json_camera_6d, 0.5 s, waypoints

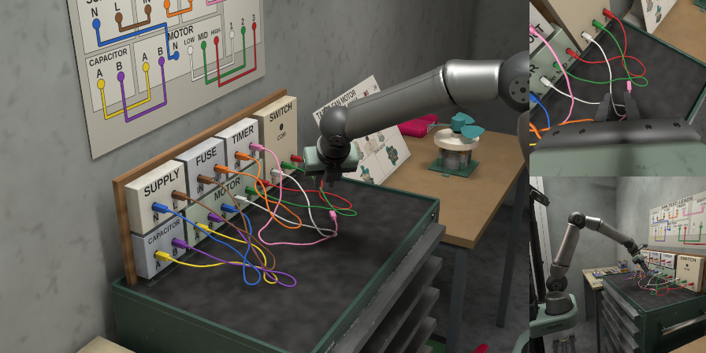R 133 12 1462, -5 50 87, 99 -9 11, 22. Camera 1732, -3 -90 -43
{"arm": {"position": [0.133, 0.012, 1.462], "rotation": [-0.134, -0.864, 0.485, 0.990, -0.091, 0.111], "gripper": 0.022}}

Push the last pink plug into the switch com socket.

{"arm": {"position": [0.171, 0.034, 1.482], "rotation": [-0.123, -0.865, 0.486, 0.991, -0.086, 0.098], "gripper": 0.022}}
